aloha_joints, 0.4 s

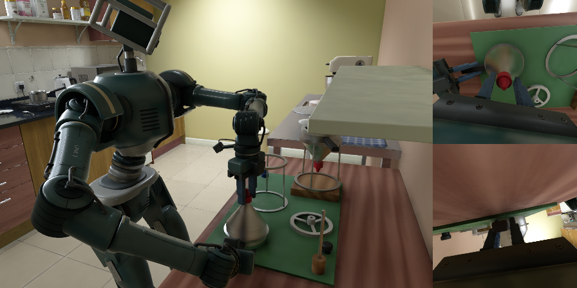R joints 65 53 -98 80 -30 56 -106, 444 -166 25, -10 86 -50, -99 -12 1, 20. L joints 85 3 -88 82 85 -92 -117, 434 -67 137, 0 0 -100, 28 96 0, 39. Torso joints 410. Base. Camera 669 -773 533, -40 86 -31, 91 41 -3
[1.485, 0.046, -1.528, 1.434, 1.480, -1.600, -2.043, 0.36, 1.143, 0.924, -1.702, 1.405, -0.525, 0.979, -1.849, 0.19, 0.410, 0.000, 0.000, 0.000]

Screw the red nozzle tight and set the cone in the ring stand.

[1.468, 0.047, -1.511, 1.435, 1.464, -1.611, -1.127, 0.36, 1.142, 0.919, -1.703, 1.400, -0.525, 0.982, -1.850, 0.00, 0.411, 0.000, 0.000, 0.000]
